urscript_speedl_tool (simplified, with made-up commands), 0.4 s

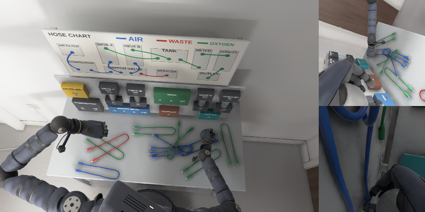R 325 1431 460, 71 59 38, -47 -1 88, 2, tips 14 33 125, 16 57 127, 6 44 74, -10 40 66, -21 39 60. L -282 1070 362, 13 91 40, -95 0 30, 14, tips 15 -26 125, 15 -67 125, 6 -44 74, -10 -40 66, -21 -39 60. Base. Camera 1442, 0 91 42, 100 1 0

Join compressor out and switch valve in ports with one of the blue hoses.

right: speedl(in_tool([-0.075, 0.000, -0.054, 0.00, -0.01, -0.01]), a=5)
right: rq_move(255)
right: set_thumb([0.003, 0.017, -0.007])
right: set_index([0.002, -0.011, -0.005])
right: set_middle([0.000, 0.000, -0.011])
right: set_ring([0.000, 0.000, -0.011])
right: set_little([0.002, 0.001, -0.009])
left: speedl(in_tool([0.000, 0.000, 0.000, 0.00, 0.00, 0.00]), a=5)
left: rq_move(219)
left: set_thumb([0.000, 0.000, 0.000])
left: set_index([0.000, 0.000, 0.000])
left: set_middle([0.000, 0.000, 0.000])
left: set_ring([0.000, 0.000, 0.000])
left: set_little([0.000, 0.000, 0.000])
set_base([0.000, 0.000, 0.000])
